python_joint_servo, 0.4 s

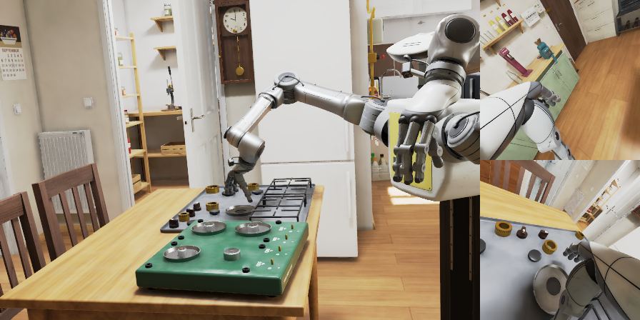R joints 100 78 -116 104 -110 81 -55, 557 -454 70, 0 -2 -100, 23 -97 2, 104, tips 7 -25 126, 25 129 124, 7 129 125, -11 130 120. L joints 40 129 -32 121 95 -61 58, 472 569 353, 0 -1 -100, -85 -53 0, 104, tips 9 10 133, 25 -112 135, 6 -113 135, -11 -113 131. Torso joints 588. Base. Camera 960 1299 539, -23 -96 -18, -97 25 -8
right.servo_j([1.746, 1.358, -2.017, 1.814, -1.917, 1.409, -0.966])
right.gripper.move(0.104)
right.move_thumb(0.007, -0.025, 0.126)
right.move_index(0.025, 0.129, 0.124)
right.move_middle(0.007, 0.129, 0.125)
right.move_ring(-0.011, 0.130, 0.120)
left.servo_j([0.692, 2.256, -0.556, 2.112, 1.662, -1.073, 1.017])
left.gripper.move(0.104)
left.move_thumb(0.009, 0.010, 0.133)
left.move_index(0.025, -0.112, 0.135)
left.move_middle(0.006, -0.113, 0.135)
left.move_ring(-0.011, -0.113, 0.131)
torso.move(0.588)
base.move(0.000, 0.000, 0.000)

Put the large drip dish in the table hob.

right.servo_j([1.693, 1.373, -2.031, 1.794, -1.964, 1.355, -0.965])
right.gripper.move(0.103)
right.move_thumb(0.007, -0.027, 0.125)
right.move_index(0.025, 0.130, 0.124)
right.move_middle(0.007, 0.128, 0.125)
right.move_ring(-0.011, 0.129, 0.121)
left.servo_j([0.691, 2.255, -0.557, 2.111, 1.661, -1.073, 1.017])
